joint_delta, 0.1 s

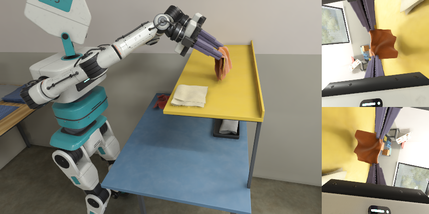R joints 113 -12 -83 32 70 -60 -51, 742 90 518, 82 23 -53, 53 6 85, 2. L joints 106 32 -72 73 60 -72 -47, 730 201 519, 85 -5 -52, -52 -5 -85, 3. Torso joints 382. Base. Camera 887 -815 841, -36 77 -52, 92 37 -9

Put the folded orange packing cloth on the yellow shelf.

R495516494535491499522498 L495506499514496500509503 B500500500
